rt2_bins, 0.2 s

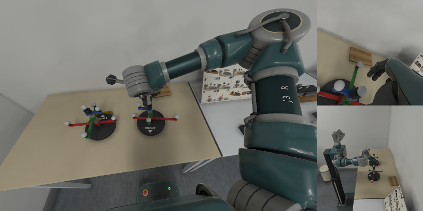R 478 -12 239, 2 0 -100, 93 -37 2, 60, tips 15 9 125, 23 84 125, 6 84 125, -10 40 66, -21 39 59. Base. Head -8 52. Camera 129 -13 632, 61 -8 -79, -14 -99 0

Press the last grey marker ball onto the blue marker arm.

0 128 128 153 129 130 128 96 128 128 128 128 128 128 128 128 128 128 128 128 128 128 128 128 128 128 128 128
